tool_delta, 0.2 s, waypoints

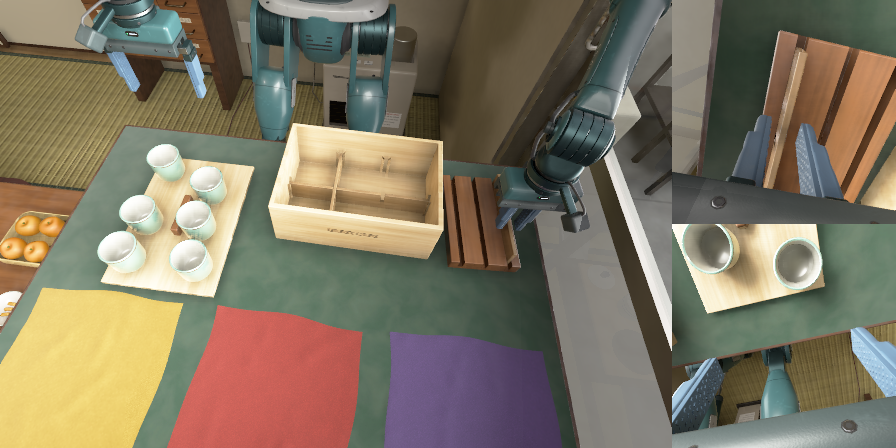R -285 413 529, 0 100 0, -99 0 12, 110. L 326 546 342, 0 100 0, -100 0 9, 23. Base. Camera 1342, 2 85 52, 100 -2 0

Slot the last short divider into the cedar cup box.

R500500500 L500500509500500500500 B500500500
